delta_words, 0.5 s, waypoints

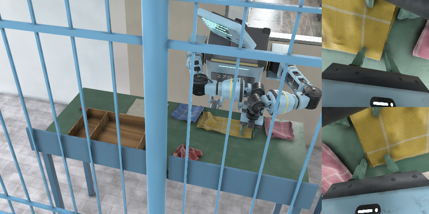R 493 1155 1491, -7 100 -2, -94 -6 34, 52. L 466 1156 1392, -3 100 4, 96 4 -27, 52. Base. Camera 1170, 0 58 82, 100 0 0

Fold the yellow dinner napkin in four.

R left 2 down 3 tipaway 0 close 8 L left 2 down 4 away 1 tipaway 0 close 9 B500500500
